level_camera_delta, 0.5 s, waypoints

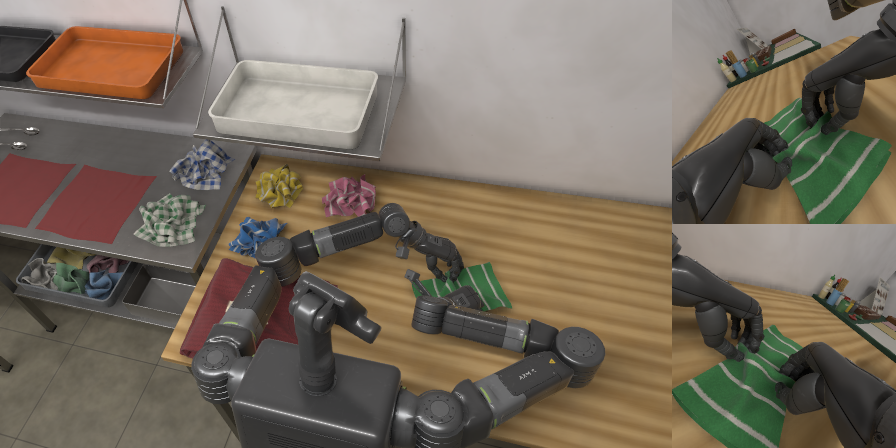R 179 1277 740, 0 96 29, 89 -14 43, 0, tips 17 45 121, 21 59 125, 4 61 125, -12 68 121, -28 59 110. L 158 1278 825, 12 96 -26, -99 14 5, 0, tips 17 -46 120, 21 -61 125, 4 -62 124, -12 -64 121, -28 -60 110. Base. Camera 1293, -8 78 63, 99 10 0

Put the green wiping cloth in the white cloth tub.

R500478500499500501501t500510496i499491497m500495499r500497500l500500500 L498477504500500501501t501491496i499509497m500504499r500500500l500501500 B500500500
